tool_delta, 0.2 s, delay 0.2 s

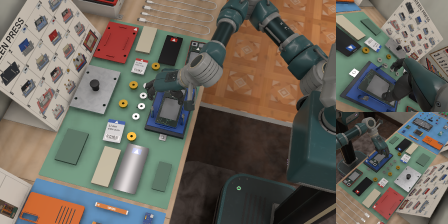R 14 967 597, 2 100 10, -97 -1 25, 76, tips 15 0 125, 24 92 126, 6 92 125, -10 40 66, -21 39 60. Base. Camera 1051, 2 87 49, 100 -2 0

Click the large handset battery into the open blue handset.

R545568469500505496488t501513500i499493500m500492500r500500500l500500499 B500500500
